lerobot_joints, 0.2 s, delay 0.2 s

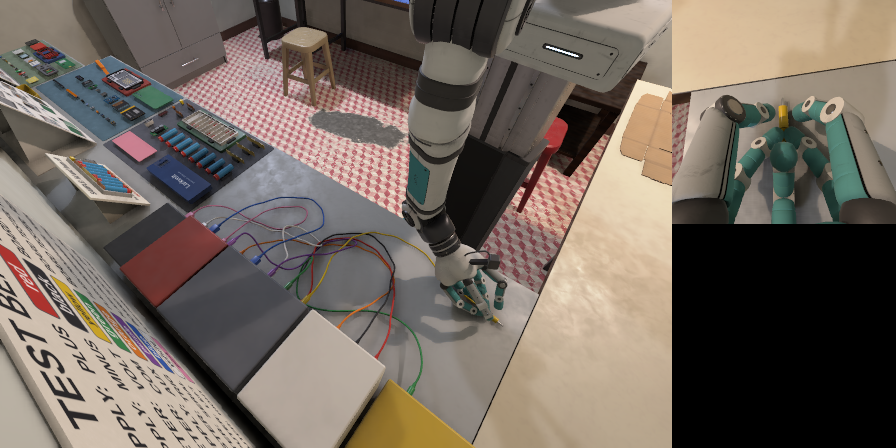R joints -14 87 109 -62 -60 126, 342 270 15, 5 80 -60, 55 -52 -65, 23, tips 0 -29 147, 27 -9 146, 4 7 147, 12 -17 93, -8 -2 146. Torso joints 940. Base. Camera 733 250 669, -40 -45 -80, -72 70 -3
{"j1.pos": -14.3, "j2.pos": 87.2, "j3.pos": 109.2, "j4.pos": -62.1, "j5.pos": -59.7, "j6.pos": 126.1, "grip.pos": 14, "thumb_x.pos": 0.0, "thumb_y.pos": -28.6, "thumb_z.pos": 146.6, "index_x.pos": 26.9, "index_y.pos": -8.8, "index_z.pos": 146.4, "middle_x.pos": 4.1, "middle_y.pos": 6.8, "middle_z.pos": 146.7, "ring_x.pos": 12.4, "ring_y.pos": -17.3, "ring_z.pos": 93.0, "little_x.pos": -8.1, "little_y.pos": -1.6, "little_z.pos": 146.4, "t1.pos": 939.9, "forward.pos": 0.0, "left.pos": 0.0, "turn_left.pos": 0.0}

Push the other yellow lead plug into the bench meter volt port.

{"j1.pos": -14.4, "j2.pos": 84.0, "j3.pos": 112.4, "j4.pos": -62.0, "j5.pos": -59.6, "j6.pos": 126.0, "grip.pos": 13, "thumb_x.pos": 0.0, "thumb_y.pos": -28.8, "thumb_z.pos": 146.7, "index_x.pos": 27.0, "index_y.pos": -8.9, "index_z.pos": 146.4, "middle_x.pos": 3.1, "middle_y.pos": 4.8, "middle_z.pos": 144.7, "ring_x.pos": 12.3, "ring_y.pos": -17.3, "ring_z.pos": 93.2, "little_x.pos": -5.1, "little_y.pos": -1.6, "little_z.pos": 144.4, "t1.pos": 939.9, "forward.pos": 0.1, "left.pos": 0.0, "turn_left.pos": 0.0}
